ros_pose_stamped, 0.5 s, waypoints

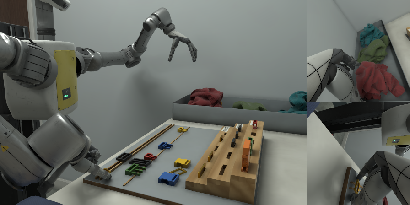R 332 -376 25, 52 48 -70, -65 76 4, 21, tips 14 23 134, 17 73 134, 7 47 78, -11 43 69. L 591 324 294, 0 0 -100, -100 0 0, 104, tips 9 10 133, 25 -112 135, 6 -113 135, -11 -113 131. Base. Camera 490 -987 329, -3 98 -19, 100 3 0
right_pose: {position: {x: 0.3318, y: -0.3756, z: 0.0254}, orientation: {x: -0.311, y: 0.869, z: 0.152, w: 0.354}}
right_gripper: {position: 0.0213}
right_thumb: {thumb_x: 0.0140, thumb_y: 0.0227, thumb_z: 0.1336}
right_index: {index_x: 0.0170, index_y: 0.0730, index_z: 0.1345}
right_middle: {middle_x: 0.0071, middle_y: 0.0473, middle_z: 0.0781}
right_ring: {ring_x: -0.0107, ring_y: 0.0435, ring_z: 0.0694}
left_pose: {position: {x: 0.5912, y: 0.3240, z: 0.2940}, orientation: {x: 0.707, y: -0.707, z: -0.001, w: 0.001}}
left_gripper: {position: 0.1037}
left_thumb: {thumb_x: 0.0088, thumb_y: 0.0099, thumb_z: 0.1331}
left_index: {index_x: 0.0249, index_y: -0.1125, index_z: 0.1348}
left_middle: {middle_x: 0.0065, middle_y: -0.1126, middle_z: 0.1353}
left_ring: {ring_x: -0.0114, ring_y: -0.1133, ring_z: 0.1313}
base: {forward: 0.0000, left: 0.0000, turn_left: 0.000}

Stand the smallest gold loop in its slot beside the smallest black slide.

right_pose: {position: {x: 0.3316, y: -0.3752, z: 0.0282}, orientation: {x: -0.311, y: 0.869, z: 0.152, w: 0.354}}
right_gripper: {position: 0.0002}
right_thumb: {thumb_x: 0.0146, thumb_y: 0.0323, thumb_z: 0.1326}
right_index: {index_x: 0.0176, index_y: 0.0650, index_z: 0.1328}
right_middle: {middle_x: 0.0072, middle_y: 0.0473, middle_z: 0.0721}
right_ring: {ring_x: -0.0107, ring_y: 0.0440, ring_z: 0.0638}
